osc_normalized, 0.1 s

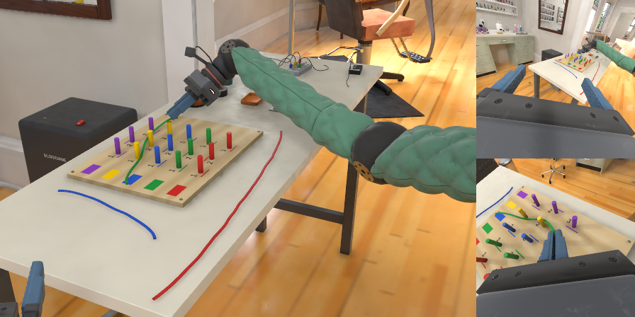R 965 -739 874, 54 58 -60, 73 -68 0, 3. L 684 56 1031, 62 -78 -7, -78 -61 -8, 110. Camera 266 317 1367, 40 -80 -44, -90 -44 -1

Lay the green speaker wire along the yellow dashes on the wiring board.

[-0.050, -0.062, -0.005, 0.000, 0.000, 0.000, 0.89, 0.000, 0.000, 0.000, 0.000, 0.000, 0.000, -1.00]
